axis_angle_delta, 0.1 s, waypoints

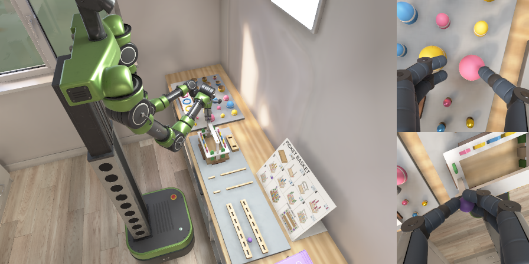R 476 180 976, -3 -9 -100, -25 -96 9, 7, tips 0 -11 143, 12 8 145, -12 18 147. L 530 367 867, 45 18 -88, 16 -98 -12, 43, tips 0 31 145, 12 -30 146, -12 -29 146. Base. Camera 178 -983 2070, 13 69 -71, 96 -26 -7

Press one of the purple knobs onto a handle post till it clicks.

right position: 0.0 0.0 -0.4; rotation: 0.71 -0.16 0.69 0.2; gripper: 1.0; thumb: 0.0 -0.1 0.0; index: 0.0 0.3 0.0; middle: 0.0 0.2 0.0
left position: 0.0 -0.1 0.1; rotation: 0.06 -0.93 -0.37 0.2; gripper: 4.4; thumb: 0.0 0.0 0.0; index: 0.0 0.0 0.0; middle: 0.0 0.0 0.0
base: -0.1 0.0 0.0
